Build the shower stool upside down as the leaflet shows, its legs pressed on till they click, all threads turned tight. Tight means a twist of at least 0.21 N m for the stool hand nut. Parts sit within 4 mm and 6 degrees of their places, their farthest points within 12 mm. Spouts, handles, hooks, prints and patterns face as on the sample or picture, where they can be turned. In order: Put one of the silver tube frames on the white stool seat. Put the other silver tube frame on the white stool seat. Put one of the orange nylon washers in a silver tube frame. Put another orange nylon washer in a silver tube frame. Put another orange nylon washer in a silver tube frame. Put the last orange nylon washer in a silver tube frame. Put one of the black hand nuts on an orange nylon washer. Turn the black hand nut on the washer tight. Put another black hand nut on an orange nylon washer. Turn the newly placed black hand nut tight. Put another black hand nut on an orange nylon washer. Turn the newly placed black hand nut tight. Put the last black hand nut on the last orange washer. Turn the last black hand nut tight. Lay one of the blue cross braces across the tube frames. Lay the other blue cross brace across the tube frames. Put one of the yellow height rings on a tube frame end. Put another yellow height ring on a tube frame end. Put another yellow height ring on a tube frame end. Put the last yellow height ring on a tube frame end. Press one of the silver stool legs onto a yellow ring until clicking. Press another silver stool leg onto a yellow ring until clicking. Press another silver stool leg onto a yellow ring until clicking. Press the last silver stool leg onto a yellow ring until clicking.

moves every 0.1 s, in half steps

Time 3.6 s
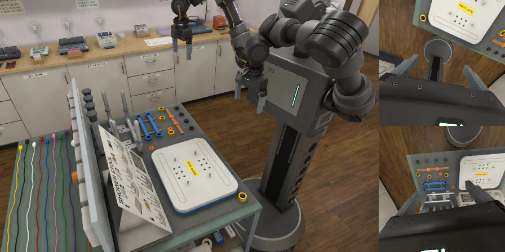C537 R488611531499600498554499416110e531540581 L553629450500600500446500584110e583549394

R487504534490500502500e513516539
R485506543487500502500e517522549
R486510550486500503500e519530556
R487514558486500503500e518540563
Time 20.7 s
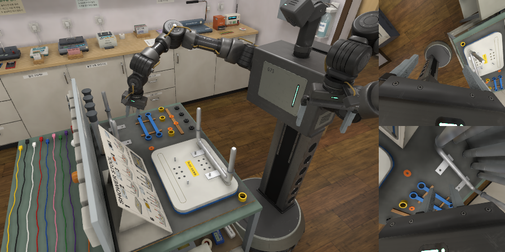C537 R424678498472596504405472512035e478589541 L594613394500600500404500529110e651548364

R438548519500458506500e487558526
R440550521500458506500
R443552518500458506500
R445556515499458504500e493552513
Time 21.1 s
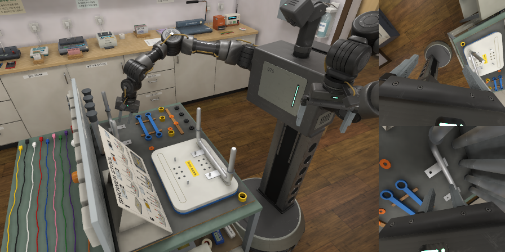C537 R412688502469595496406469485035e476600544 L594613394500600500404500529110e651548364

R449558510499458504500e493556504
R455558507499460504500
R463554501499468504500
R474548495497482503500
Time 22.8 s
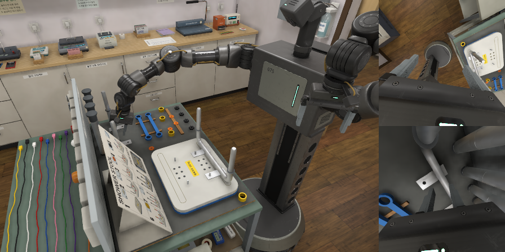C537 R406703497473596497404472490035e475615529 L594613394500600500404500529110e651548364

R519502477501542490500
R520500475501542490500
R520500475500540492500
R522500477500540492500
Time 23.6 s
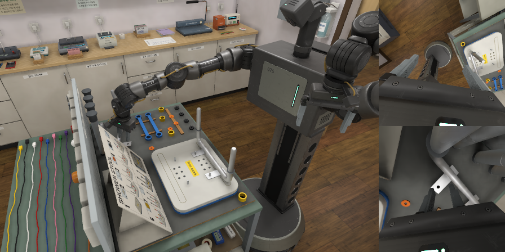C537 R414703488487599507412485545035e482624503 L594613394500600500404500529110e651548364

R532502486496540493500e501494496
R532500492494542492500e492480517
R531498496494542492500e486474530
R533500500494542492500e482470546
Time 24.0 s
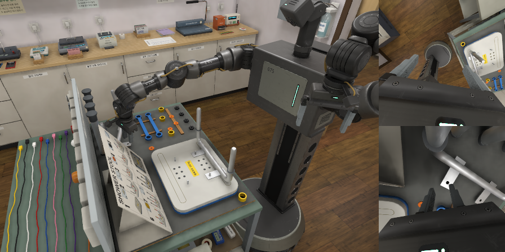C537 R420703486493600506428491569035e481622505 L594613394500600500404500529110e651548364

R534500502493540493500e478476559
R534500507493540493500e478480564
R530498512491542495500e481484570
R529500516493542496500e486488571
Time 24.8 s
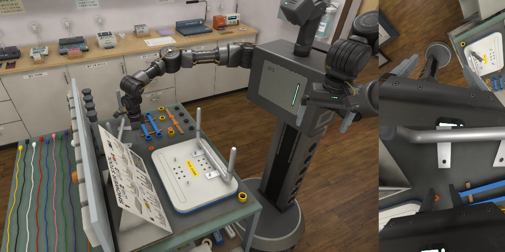C537 R431703490500600496476504597035e475615531 L594613394500600500404500529110e651548363

R513502521491540497500
R495498517490542499500
R481500509490542499500
R470500502492542500500
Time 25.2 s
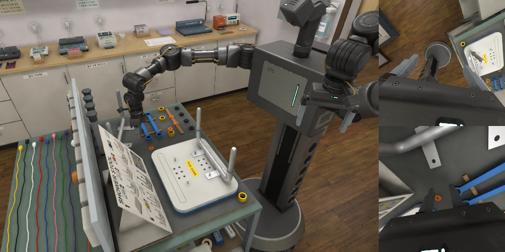C537 R431703493499599490504510599035e474617540 L594613394500600500404500529110e651548364

R467500497492540500500
R467500494490540502500
R467500494492540503500
R466500493492542503500
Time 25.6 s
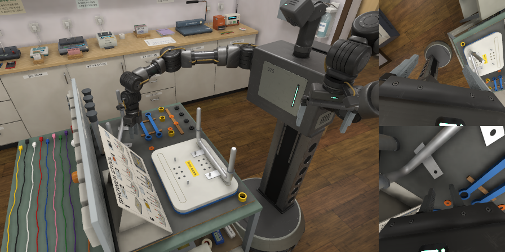C537 R425703493495599484531516593035e474619540 L594613394500600500404500529110e651548364

R466500493492542503500
R467500491492540506500
R467498488492540506500
R467498488492542506500
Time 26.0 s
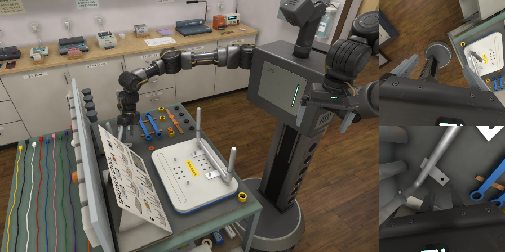C537 R418703491487597481556523580035e475622539 L594613394500600500404500529110e651548364

R468498487493542504500
R471500484493540507500
R472498480495540509500
R479500478495540509500
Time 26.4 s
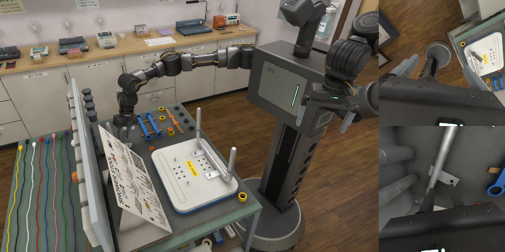C537 R412703488478596482575529560035e475624537 L594613394500600500404500529110e651548364

R488498475496540507500
R495500479496534507500
R498498482497526506500
R501500490
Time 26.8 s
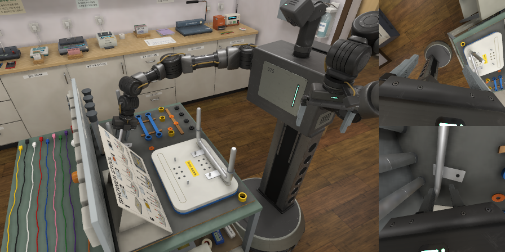C537 R410703484470594486585534540035e475625534 L594613394500600500404500529110e651548364

R501500496499506501500
hold
R500500500500500500500
hold
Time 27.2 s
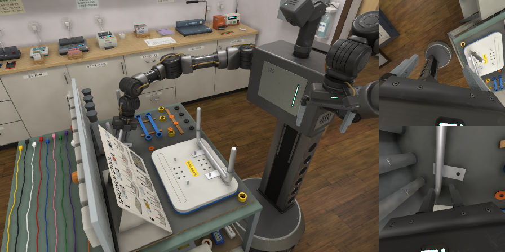C537 R410703483469594486586534538035e475626534 L594613394500600500404500529110e651548364

hold
R491498481500506500500
R480496462500514500500
R473490453500518500500
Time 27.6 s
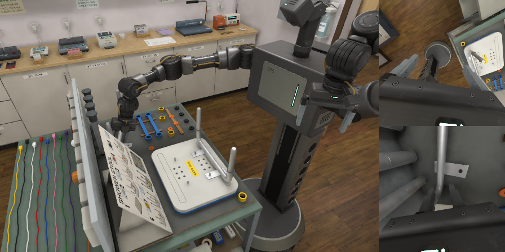C537 R409703480468594487588534534035e476625528 L594613394500600500404500529110e651548364

R470484456501518499500
R474472478500518500500
R481460512501520501500
R496474537501522501500
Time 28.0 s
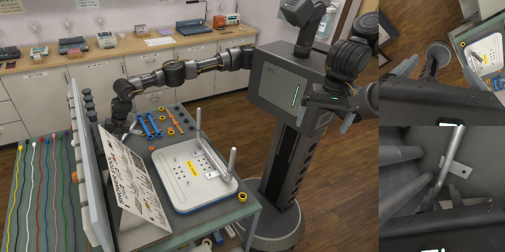C537 R404698476467594492591534523035e479623510 L594614393500600500404500529110e651548364

R515502536500522500500
R525528523500520500500
R524536503500518500500
R517530491500512500500
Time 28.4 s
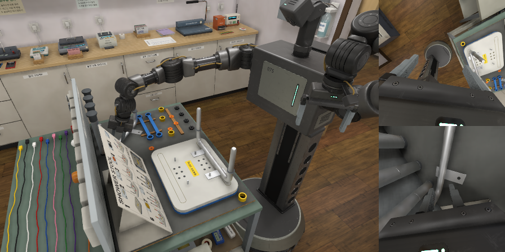C537 R407701480466594496594534510035e477625520 L594613395500600500404500529110e651548364

R508514491
hold
hold
hold
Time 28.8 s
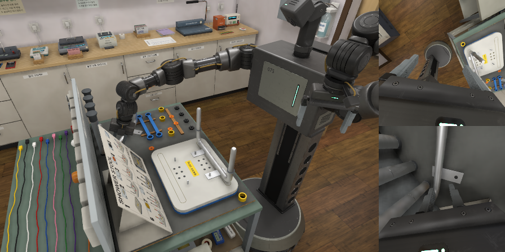C537 R408703479466594497594534507035e477626519 L594613394500600500404500529110e651548364

hold
R501500501
R504496523500506497500
R509492549500516494500
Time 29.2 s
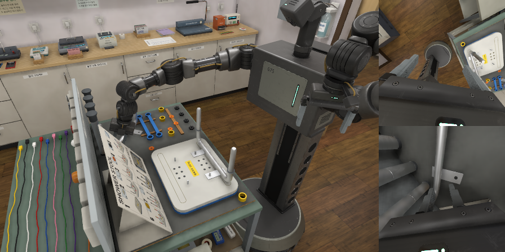C537 R409703480467594498594533507035e477626521 L594613394500600500404500529110e651548364

R511482579500524489500
R516474594500530486500
R518468601498532485500
R519470597500532486500e492470558
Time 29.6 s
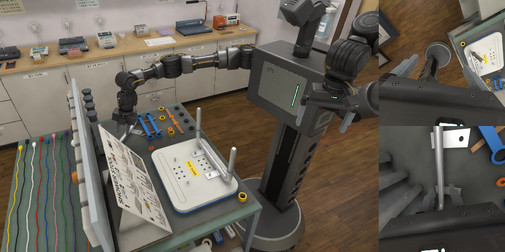C537 R411698498475597503596526488035e475624533 L594613394500600500404500529110e651548364

R511490582498530487500e494476538
R506514563498526487500
R500536538500516492500
R495542517498508496500
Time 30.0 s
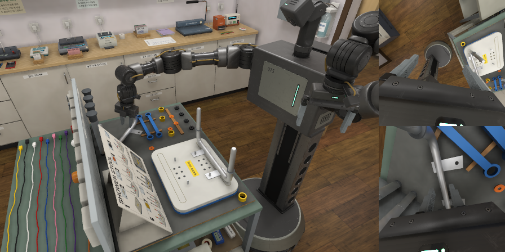C537 R413700511483598505594518472035e475622538 L594613394500600500404500529110e651548364

R496530502
hold
R501500499
hold
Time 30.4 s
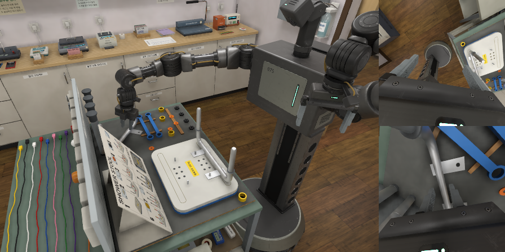C537 R412703511483599505594517471035e475624537 L594613394500600500404500529110e651548364

hold
R496518499
R493536499
R493546499
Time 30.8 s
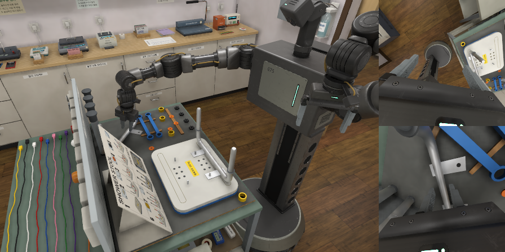C537 R412707511483598505594517471035e475626535 L594613394500600500404500529110e651548364

R492544500
R492538500
R493534502501500501500
R497522503
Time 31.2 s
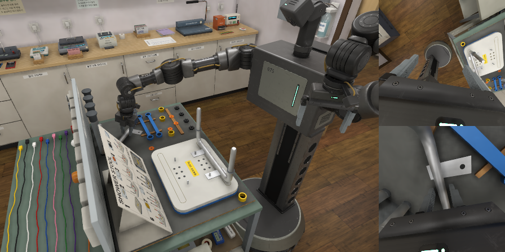C537 R410715511483598505594517471035e476631528 L594613394500600500404500529110e651548364

hold
R500500500
R500498500500500500465
hold
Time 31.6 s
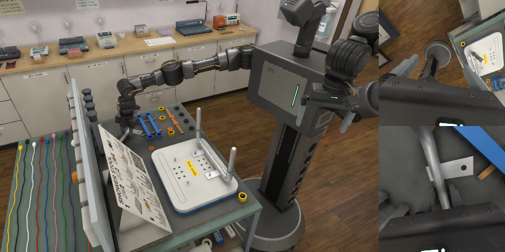C537 R410716511483598505594518471035e476631527 L594613394500600500404500529110e651548364

hold
hold
hold
hold
R500476500
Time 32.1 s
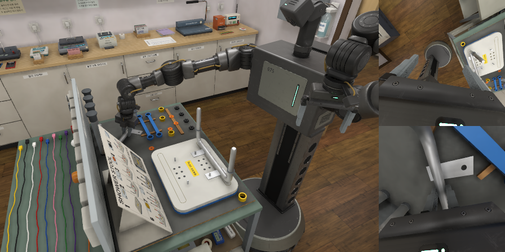C537 R410716511483598505594518471021e476631527 L594613394500600500404500529110e651548364

R506450500
R523424499499500499500
R544412503
R564408505e496448601
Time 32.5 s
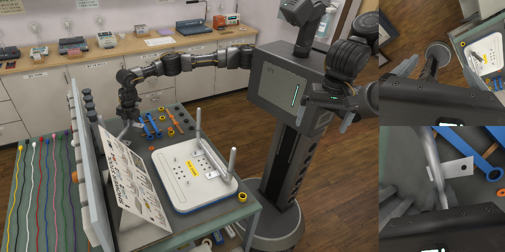C537 R415701511483598506594518471021e475625539 L594613394500600500404500529110e651548364

R579414506e503436596 Le499500499
R593422502500500500500e509422585 Le499502499
R600430498e511422565
R600440481e511424538
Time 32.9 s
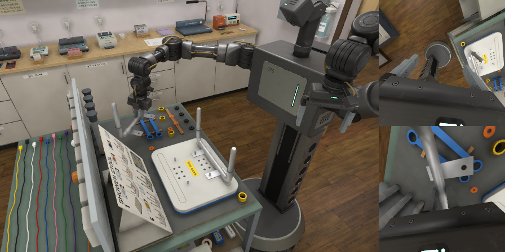C537 R433686511482598506594519471021e476611556 L594613394500600500404500529110e651548363

R598448463e509428508
R590464439e503436470
R581478419500498497500e501440441
R569492403500490497500e501440419
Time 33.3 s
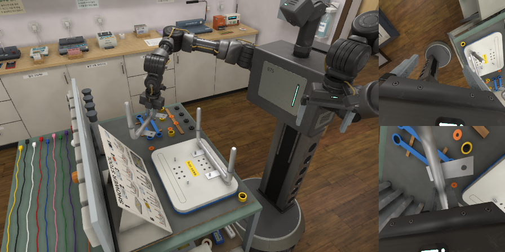C537 R450680499483598505594518471021e477598552 L594613394500600500404500529110e651548363

R561502396500478497500e505444406
R551508392499468499500e505466406
R546514392499464499500e505488409
R540520390499462499500
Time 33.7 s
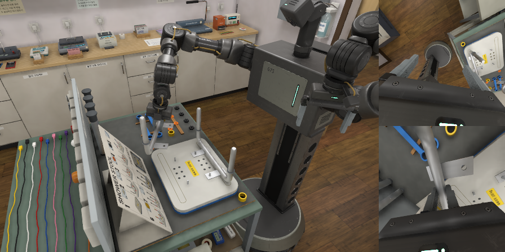C537 R460683478483599502598517492021e478591534 L594613394500600500404500529110e651548363

R536522391499460501500
R536524388499460501500
R537526390499460501500
R537532390497460500500
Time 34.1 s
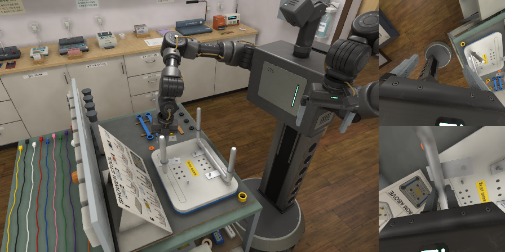C537 R467688456483598498597517520021e480594515 L594613394500600500404500529110e651548363

R535536395497462500500
R527540416499468499500
R519540441500474500500
R510536471499484501500
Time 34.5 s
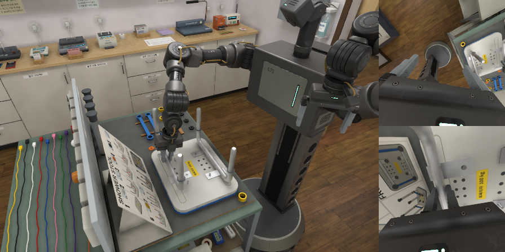C537 R471696440484599494590517540021e484601500 L594613394500600500404500529110e651548363

R504528490
R500522500
R499518501
R500512500
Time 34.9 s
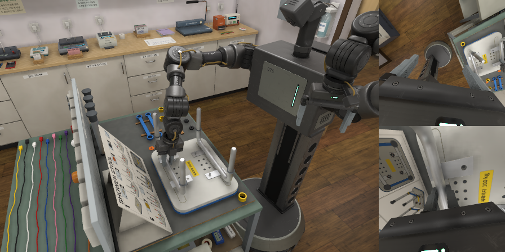C537 R472701440484598493590518541021e484605499 L594613394500600500404500529110e651549363

R501506499
hold
R501500501
hold
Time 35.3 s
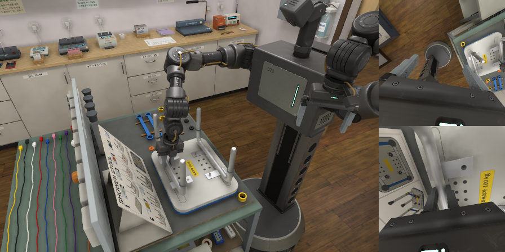C537 R472702440484598493590518541021e484605499 L594613394500600500404500529110e651549363

hold
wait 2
R501502501
R500506503
R500508503
